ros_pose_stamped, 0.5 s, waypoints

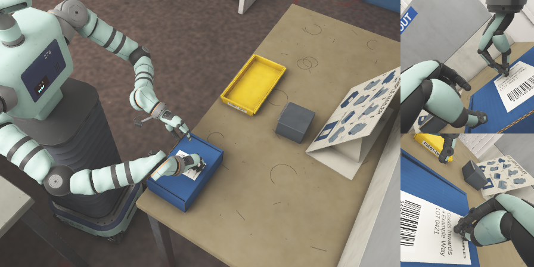R 638 -47 986, 14 16 -98, 63 75 21, 0, tips 12 44 101, 21 41 105, 3 42 104. L 560 35 1019, 54 -16 -82, -82 9 -56, 26, tips 13 -13 105, 13 -66 106, 5 -37 62. Base. Camera 860 -593 2063, -20 53 -83, 93 36 0
right_pose: {position: {x: 0.6376, y: -0.0474, z: 0.9862}, orientation: {x: 0.343, y: 0.933, z: 0.099, w: 0.040}}
right_gripper: {position: 0.0000}
right_thumb: {thumb_x: 0.0120, thumb_y: 0.0442, thumb_z: 0.1010}
right_index: {index_x: 0.0210, index_y: 0.0406, index_z: 0.1046}
right_middle: {middle_x: 0.0027, middle_y: 0.0417, middle_z: 0.1043}
left_pose: {position: {x: 0.5602, y: 0.0347, z: 1.0185}, orientation: {x: -0.627, y: 0.721, z: -0.248, w: 0.161}}
left_gripper: {position: 0.0259}
left_thumb: {thumb_x: 0.0125, thumb_y: -0.0127, thumb_z: 0.1050}
left_index: {index_x: 0.0130, index_y: -0.0655, index_z: 0.1055}
left_middle: {middle_x: 0.0053, middle_y: -0.0371, middle_z: 0.0620}
base: {forward: 0.0000, left: 0.0000, turn_left: 0.000}

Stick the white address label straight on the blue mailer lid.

right_pose: {position: {x: 0.6373, y: -0.0485, z: 0.9833}, orientation: {x: 0.343, y: 0.934, z: 0.098, w: 0.038}}
right_thumb: {thumb_x: 0.0089, thumb_y: 0.0395, thumb_z: 0.1025}
right_index: {index_x: 0.0212, index_y: 0.0417, index_z: 0.1048}
right_middle: {middle_x: 0.0027, middle_y: 0.0431, middle_z: 0.1050}
left_pose: {position: {x: 0.5937, y: 0.0614, z: 1.0146}, orientation: {x: -0.633, y: 0.766, z: -0.095, w: 0.062}}
left_gripper: {position: 0.0376}
left_thumb: {thumb_x: 0.0124, thumb_y: -0.0048, thumb_z: 0.1050}
left_index: {index_x: 0.0120, index_y: -0.0732, index_z: 0.1055}
left_middle: {middle_x: 0.0053, middle_y: -0.0371, middle_z: 0.0621}
base: {forward: 0.0005, left: -0.0002, turn_left: 0.000}
